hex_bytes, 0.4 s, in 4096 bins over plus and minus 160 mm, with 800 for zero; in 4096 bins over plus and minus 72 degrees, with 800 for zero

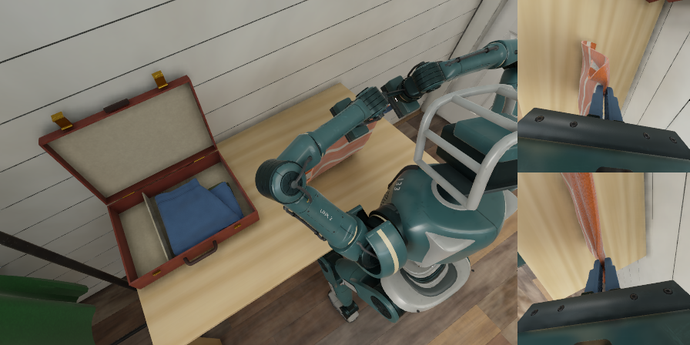R 349 674 658, -21 90 38, -44 -44 78, 6. L 181 658 564, -21 90 38, -44 -44 78, 5. Base. Camera 1006, -8 84 54, 100 9 0

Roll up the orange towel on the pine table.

7FC5CA9868E4802802F567FE5C498B8E4805802F56800800800
